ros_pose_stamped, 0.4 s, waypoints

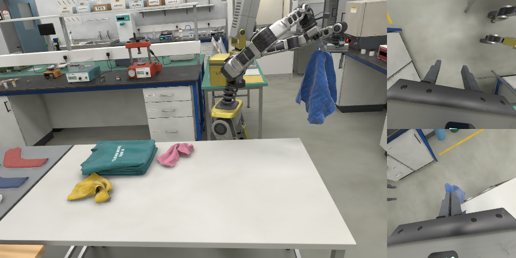R 489 -133 1291, 53 0 -85, 0 -100 0, 2. L 575 177 1142, 0 -1 -100, -99 10 0, 50. Base. Camera 418 -1656 1571, -36 83 -42, 93 36 -8
right_pose: {position: {x: 0.4891, y: -0.1326, z: 1.2910}, orientation: {x: -0.961, y: 0.001, z: -0.277, w: 0.001}}
right_gripper: {position: 0.0024}
left_pose: {position: {x: 0.5751, y: 0.1775, z: 1.1424}, orientation: {x: 0.671, y: -0.742, z: 0.002, w: 0.002}}
left_gripper: {position: 0.0496}
base: {forward: 0.0000, left: 0.0000, turn_left: 0.000}

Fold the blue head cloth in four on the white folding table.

right_pose: {position: {x: 0.4887, y: -0.1336, z: 1.2907}, orientation: {x: -0.961, y: 0.001, z: -0.277, w: 0.001}}
right_gripper: {position: 0.0030}
left_pose: {position: {x: 0.5747, y: 0.1762, z: 1.1424}, orientation: {x: 0.671, y: -0.742, z: 0.002, w: 0.002}}
base: {forward: 0.0002, left: 0.0000, turn_left: -0.196}
